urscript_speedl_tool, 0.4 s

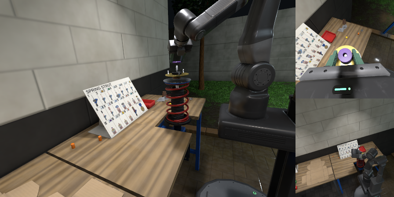R 158 39 801, -3 70 71, 100 0 4, 46. Base. Camera 418, -2 30 95, 100 8 0

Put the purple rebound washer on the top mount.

speedl(in_tool([-0.030, 0.000, 0.032, -0.02, 0.00, -0.01]), a=5)
rq_move(170)
set_base([0.000, 0.000, 0.000])
